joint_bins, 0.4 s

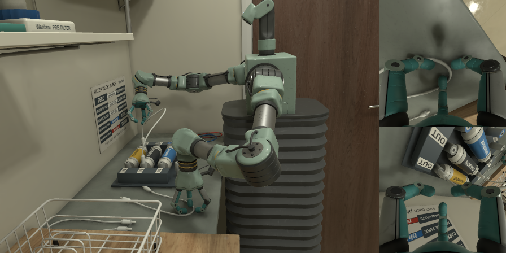R joints 75 30 -60 59 136 -112 -30, 609 -167 163, -9 54 -84, -4 84 55, 33, tips 0 -24 133, 21 12 133, -21 12 132. L joints 8 69 -26 131 -154 111 173, 298 367 3, 0 0 -100, -95 31 0, 33, tips 0 25 133, 21 -12 132, -20 -12 132. Torso joints 444. Base. Camera 136 1293 552, 15 -95 -27, -99 -14 -6

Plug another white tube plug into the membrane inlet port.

128 128 128 128 128 128 128 59 128 128 128 128 128 128 128 128 128 137 135 133 137 137 139 128 59 128 128 128 128 128 128 128 128 128 128 128 128 128
